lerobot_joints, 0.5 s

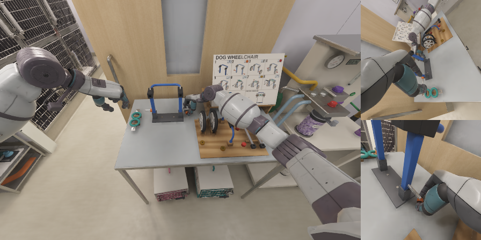R joints 57 31 -51 78 66 -53 4, 793 -87 901, -10 25 -96, 86 51 4, 9, tips 21 37 153, 24 79 155, 9 54 92. L joints 51 64 -32 127 78 -70 -26, 562 241 1163, 32 11 -94, -34 94 0, 16, tips 22 -32 153, 23 -84 155, 9 -54 93. Torso joints 557. Head -3 47. Camera 123 -4 1537, 68 -3 -73, -5 -100 0
{"right_j1.pos": 57.0, "right_j2.pos": 31.4, "right_j3.pos": -51.5, "right_j4.pos": 78.1, "right_j5.pos": 65.8, "right_j6.pos": -53.2, "right_j7.pos": 3.7, "right_grip.pos": 7, "right_thumb_x.pos": 21.5, "right_thumb_y.pos": 37.3, "right_thumb_z.pos": 152.9, "right_index_x.pos": 23.7, "right_index_y.pos": 78.5, "right_index_z.pos": 154.6, "right_middle_x.pos": 8.9, "right_middle_y.pos": 54.2, "right_middle_z.pos": 92.4, "left_j1.pos": 51.4, "left_j2.pos": 64.1, "left_j3.pos": -31.8, "left_j4.pos": 127.3, "left_j5.pos": 78.4, "left_j6.pos": -70.2, "left_j7.pos": -25.6, "left_grip.pos": 14, "left_thumb_x.pos": 21.9, "left_thumb_y.pos": -32.3, "left_thumb_z.pos": 153.0, "left_index_x.pos": 22.8, "left_index_y.pos": -83.8, "left_index_z.pos": 154.7, "left_middle_x.pos": 8.8, "left_middle_y.pos": -54.0, "left_middle_z.pos": 92.7, "t1.pos": 556.6, "pan.pos": -2.9, "tilt.pos": 47.0}

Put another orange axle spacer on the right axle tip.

{"right_j1.pos": 57.0, "right_j2.pos": 31.6, "right_j3.pos": -51.4, "right_j4.pos": 78.6, "right_j5.pos": 65.7, "right_j6.pos": -53.3, "right_j7.pos": 4.0, "right_grip.pos": 1, "right_thumb_x.pos": 21.6, "right_thumb_y.pos": 42.8, "right_thumb_z.pos": 153.0, "right_index_x.pos": 24.2, "right_index_y.pos": 72.8, "right_index_z.pos": 154.7, "right_middle_x.pos": 8.9, "right_middle_y.pos": 54.3, "right_middle_z.pos": 92.6, "left_j1.pos": 51.5, "left_j2.pos": 64.1, "left_j3.pos": -31.8, "left_j4.pos": 127.4, "left_j5.pos": 78.4, "left_j6.pos": -70.2, "left_j7.pos": -25.5, "left_grip.pos": 14, "left_thumb_x.pos": 22.1, "left_thumb_y.pos": -32.2, "left_thumb_z.pos": 153.0, "left_index_x.pos": 22.7, "left_index_y.pos": -83.7, "left_index_z.pos": 154.2, "left_middle_x.pos": 8.0, "left_middle_y.pos": -54.3, "left_middle_z.pos": 92.5, "t1.pos": 556.2, "pan.pos": -2.9, "tilt.pos": 46.9}
